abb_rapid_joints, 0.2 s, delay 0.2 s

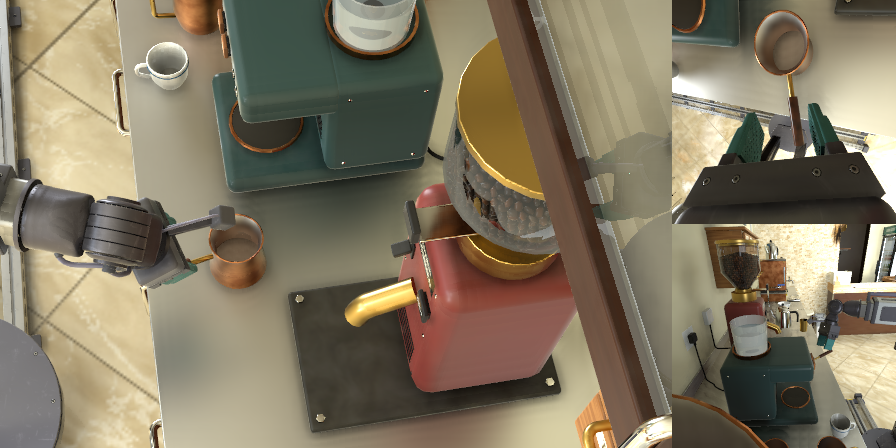R joints 21 5 5 21 -81 -37, 484 -96 131, 28 28 -92, 28 -94 -20, 56. Torso joints 719. Camera 528 -727 1430, 12 44 -89, 98 -17 4
MoveAbsJ [21.0,5.2,5.2,21.4,-80.9,-37.4], vmax, fine, tool0;
g_MoveTo 56.0;
Set_torso [718.9];

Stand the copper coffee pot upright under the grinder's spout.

MoveAbsJ [20.9,5.2,5.2,21.3,-80.9,-37.3], vmax, fine, tool0;
Set_torso [696.6];
